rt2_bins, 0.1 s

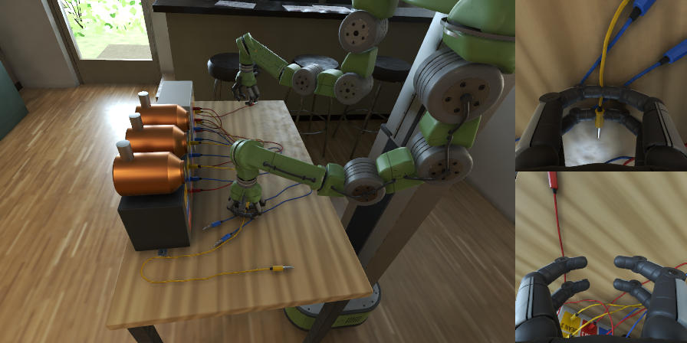R 392 -521 99, -1 0 -100, -65 76 1, 34, tips 18 -25 131, 18 25 130, -18 25 130, -18 -25 131. L 445 67 -4, -1 -3 -100, 96 -27 0, 0, tips 18 5 129, 18 -4 128, -18 -13 128, -18 10 128. Base. Camera 519 620 672, -14 -74 -66, -99 13 6

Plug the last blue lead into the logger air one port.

0 128 128 128 128 128 128 188 128 128 128 128 128 128 128 128 128 128 128 128 128 128 128 128 128 128 255 128 128 128 128 128 128 128 128 128 128 128 128 128 128 128
